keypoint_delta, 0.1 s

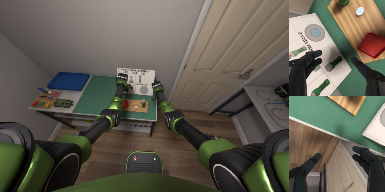R 159 848 533, 11 96 27, -43 -20 88, 78, tips 0 -48 146, 12 47 147, -12 47 147. L -168 785 607, 24 89 38, -69 43 -58, 72, tips 0 44 146, 12 -45 147, -12 -45 147. Camera 958, 0 82 57, 100 0 0

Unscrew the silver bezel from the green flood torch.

R483518470509490555494487507t500505500i500497500m500497500 L508499502500498506525510456t500503500i500499500m500499500
